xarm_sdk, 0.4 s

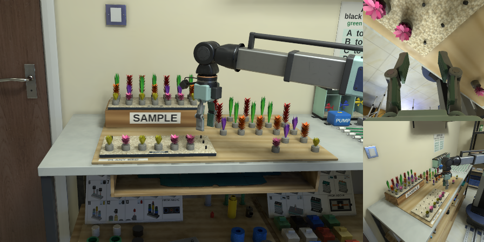R 632 -387 107, -2 2 -100, -70 -71 0, 48. Base. Camera 836 690 445, -11 -95 -29, -99 11 3
arm.set_servo_cartesian([632.4, -386.8, 106.8, -180.0, 1.3, -44.8])
arm.set_gripper_position(425)
base.move(0.0, 0.0, 0.0)

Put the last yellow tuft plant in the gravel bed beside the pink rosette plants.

arm.set_servo_cartesian([516.7, -387.5, 105.2, -180.1, 5.2, -44.8])
base.move(-0.2, 0.0, 0.0)
